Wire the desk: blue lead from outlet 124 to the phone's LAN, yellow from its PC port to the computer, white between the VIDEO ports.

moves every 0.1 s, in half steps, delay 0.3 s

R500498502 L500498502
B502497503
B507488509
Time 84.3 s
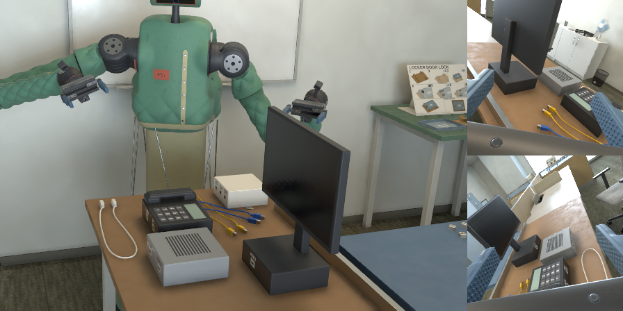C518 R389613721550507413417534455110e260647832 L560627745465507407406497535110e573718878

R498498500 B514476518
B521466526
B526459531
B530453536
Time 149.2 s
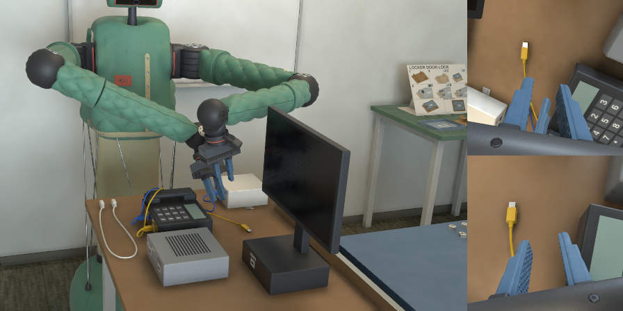C518 R498684690536579451429489430031e363584696 L500660670521597511415524454027e561606768

R524512507500510490500 L494490501e489488488
R511502506 Le490494490
hold
L498498500
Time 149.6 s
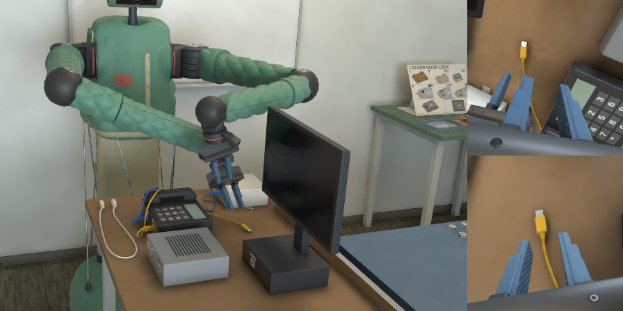C518 R510690693538576448420499440031e375597697 L499658669521597511415524454027e560601767

hold
hold
hold
R503508493
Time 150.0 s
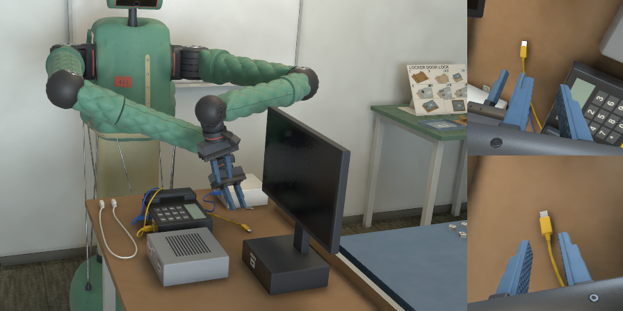C518 R511691693539576447419500441031e376599697 L499657669521597511415524454027e559600767

R509522486500498500500
R514534479
R517536476500498500500
R516532478e520532506
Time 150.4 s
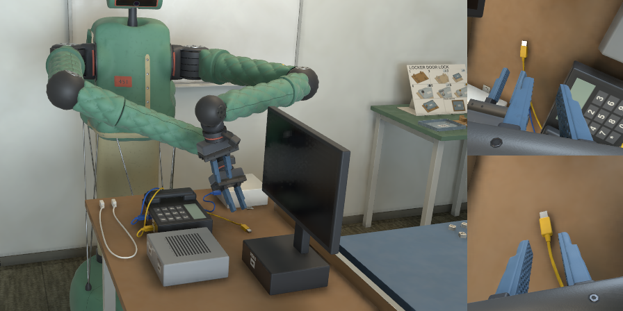C518 R512693692539576447420500441031e376600697 L499658669521597511415524454027e559600767

R511522483e520526506
R506514491e515522505
R503508495e511520504
R500502498e507516503
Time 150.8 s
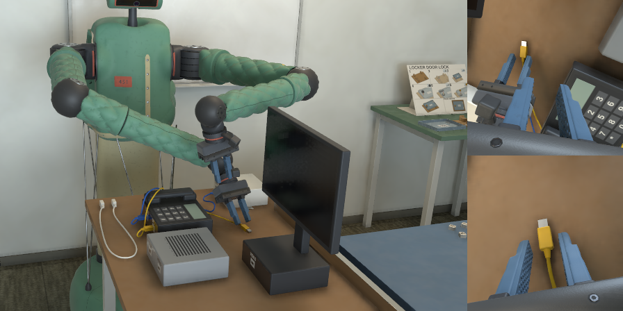C518 R516700686539576448420500439031e380606698 L499658669521597511415524454027e559600767

Re507512503
hold
R498498500500498500495
hold
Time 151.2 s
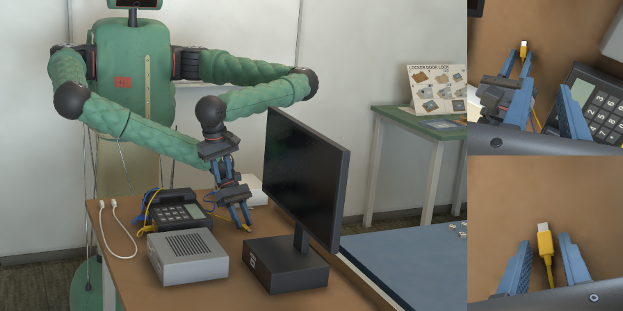C518 R517702685539576448420500439031e381608699 L499658669521597511415524454027e559600767

hold
R498496502500500500495
hold
R498496502500500500495
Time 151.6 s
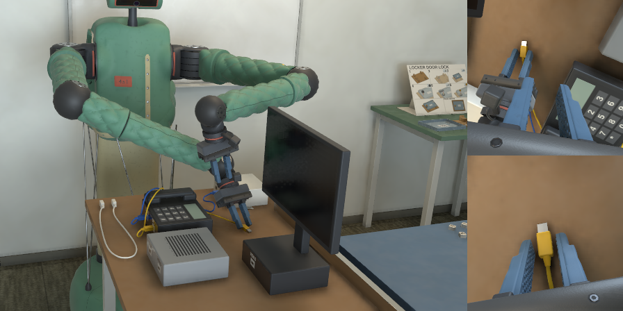C518 R517703685540576448421500439026e381608699 L499658669521597511415524454027e559600767

hold
R496496503500500500495
hold
R498496500
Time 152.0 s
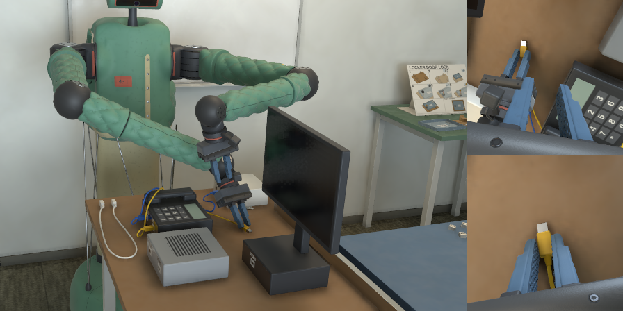C518 R517703685540576448421500439016e381608699 L499658669521597511415524454027e559599767

R498498500500500498505
R498502502
R498506502
R498512502
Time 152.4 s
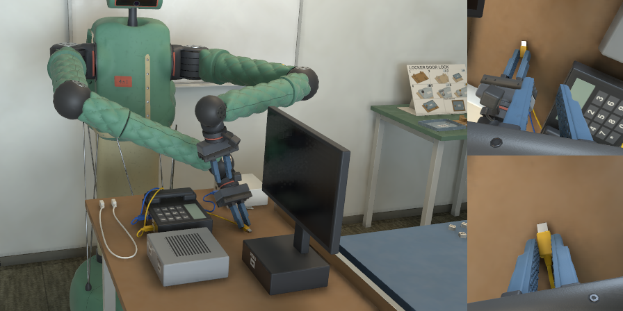C518 R517702685540576448421500439015e381608699 L499658669521597511415524454027e559599767

R498514500
R498512500
hold
hold
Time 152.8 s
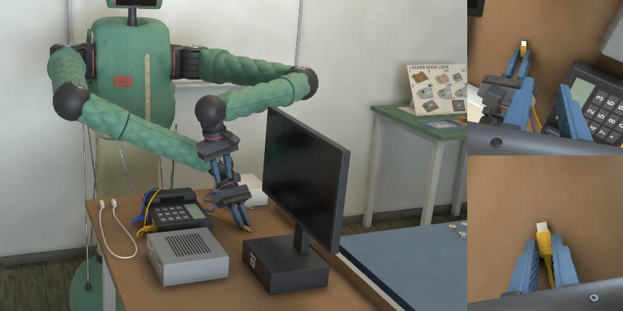C518 R517703685541575448421500439016e381609699 L498657669521597511415524454027e559599767

hold
R494488499503498505490e504490501 L498494490498502502487
R487462499504492507500 L499492478496504503500
R477428499504486509500e478440494 L501488465493504504500e487510486
R463406498507480513500e466422493 L499482453489506504500e479504478
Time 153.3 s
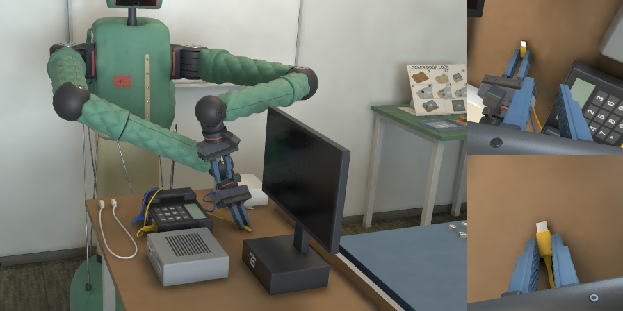C518 R517703685540575448421500439015e381609699 L498658669521597511414524454027e559600767

R453398500507478515500e458420494 L495482448487506507500
R446404497507476515500e450428496 L495486448487506507500
R442406494509474514500e438434497 L495490448485508507500
R437414493509472512500e432446498 L492492451485508507500
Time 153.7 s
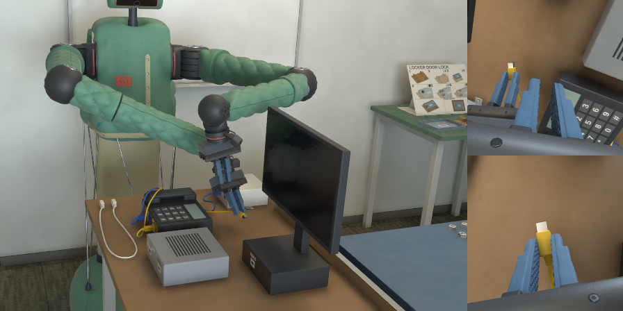C518 R511688684539581456429496430015e375596697 L499656660518598505412518456014e557599765

R429418490508472511500e424458497 L490494453485508507500
R424428487508472511500e422472498 L487494458485508507500
R421438486508472509500e420486498 L484496462485508507500
R421446484507472507500 L481500467483508508500
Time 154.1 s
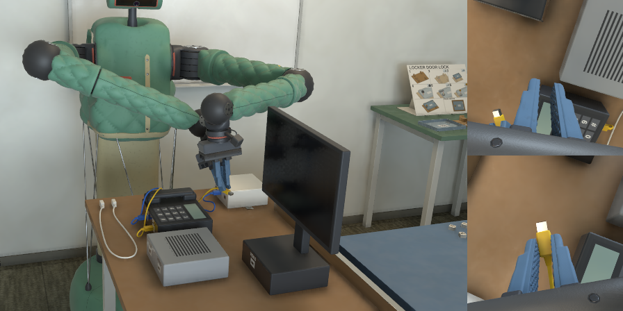C518 R498669683539587468445494417015e360579697 L498654648512599494409508460014e555600762

R418456480507472505500 L480502472483510508500
R417466476507472503500 L480504473485508507500
R419474472506474501500 L479508476485508507500
R418484470504474499500e425536501 L477510478483508508500
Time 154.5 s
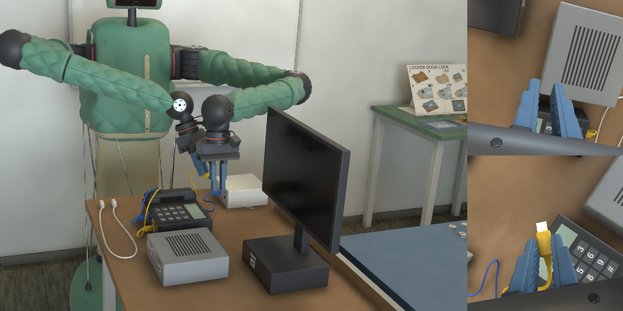C518 R481657679539590481464496407015e341572697 L494654640505598482406499465014e553602761

R421492465504472499500e431542502 L478512482483508506500
R424500461505474497500e437550503 L476514484485508505500
R427512454505474495500 L476518484485508507500
R432518449505474493500 L476518484483508508500
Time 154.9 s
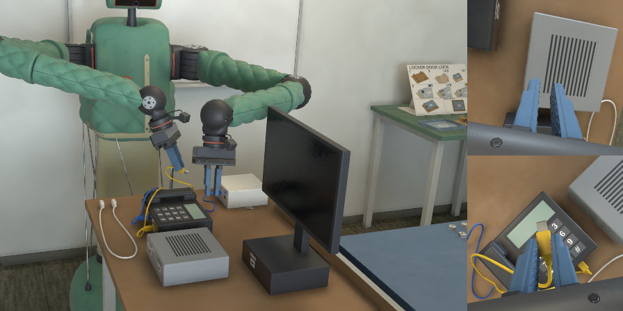C518 R464652673541591493483500401015e321575698 L490657634498596471405490472014e554606761

R438528446504476491500 L476520484483508506500
R445536442502478489500 L477524486483508506500
R454544436502478489500 L477526488483508506500
R461548432501478487500 L480528490485508505500
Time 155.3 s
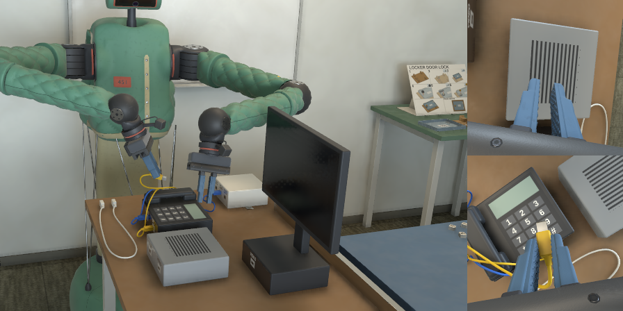C518 R448656662545589505503504400015e306586700 L485661630492591460404482479014e554611762

R470556426500480488500 L483528489485508505500
R478562423499482486500e534576489 L483530489485506505500
R488564423499484486500 L485530489485506505500
R495562426499486486500 L487530488487506505500
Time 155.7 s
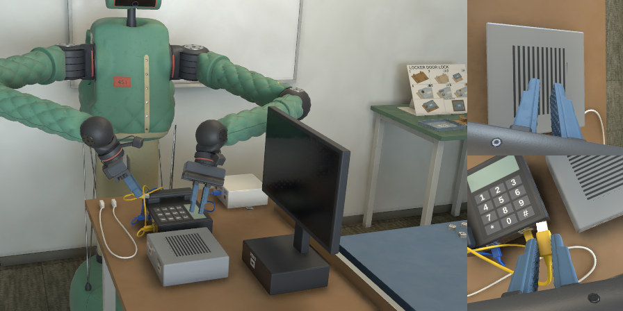C518 R438666647552584515520505402015e300600701 L480668627486586451404477488014e555618763

R501556434500488488500 L492524489489504504500e486524493
R503546446498490490500 L492518491490504502500e483522489
R504532462498494492500 L495512497492504502500e486522491
R504520479499498494500 L496508501
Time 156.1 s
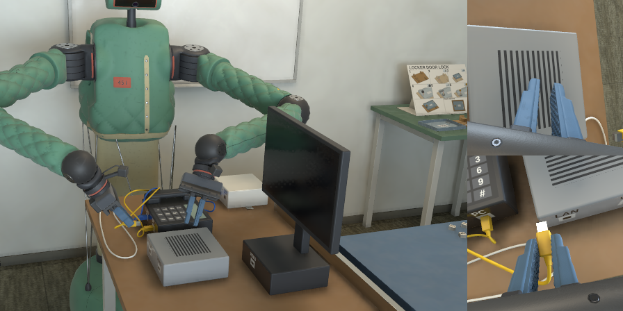C518 R436681630558579522532502405015e305615699 L477675624480580443404472495014e555625764

R502504491 L498498500
R500498500
L500498502
L500498502
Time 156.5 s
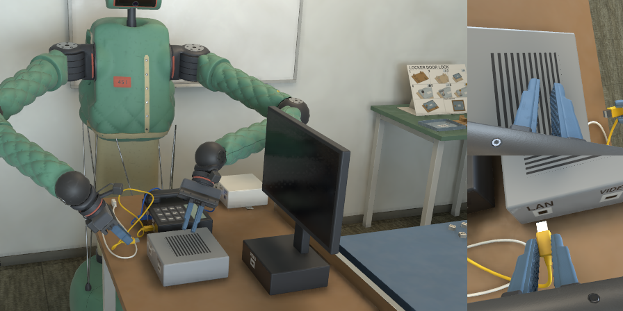C518 R436688622561575524536500407015e313623698 L476678623478577440404471498014e555627764

hold
hold
R500496502 L500496502
R502496502
hold
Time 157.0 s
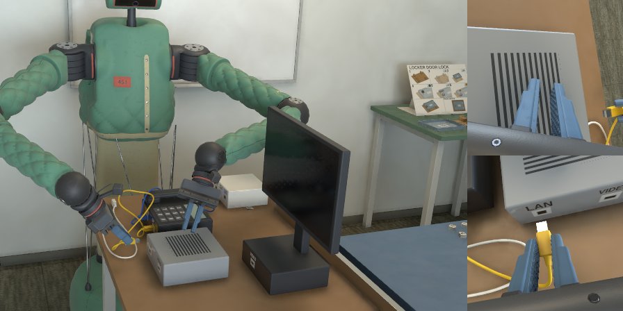C518 R437688622561575524536500407015e313624698 L476678623478577440404471498014e554627764

hold
hold
R503510505 L500510502
R510526508500498500500 L500524502
R514536509 L500536502
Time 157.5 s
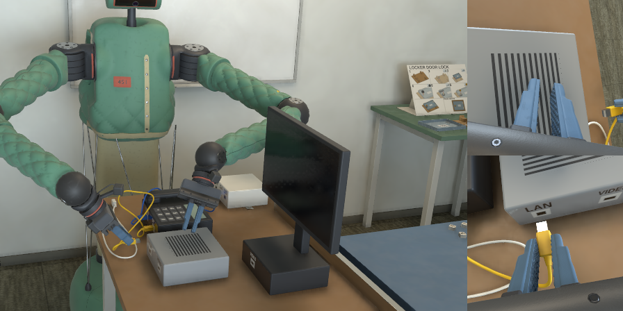C518 R437688622561575524536500407015e314624698 L476678623478577440404471498014e554627764

R516534509 L500538502
R512524510 L499530504
R506508507 L499516504
R501498504 L498510502
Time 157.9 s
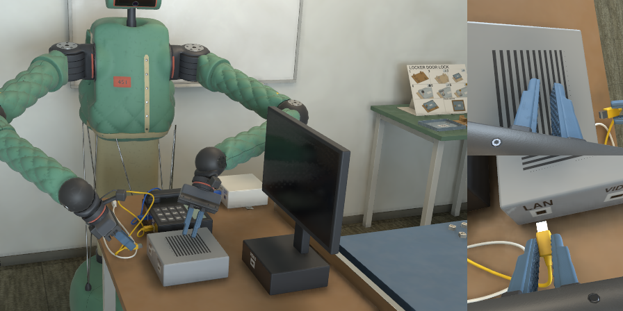C518 R439693623561575524537500407015e316627698 L477683622478577440404471498014e554630764

hold
hold
hold
hold
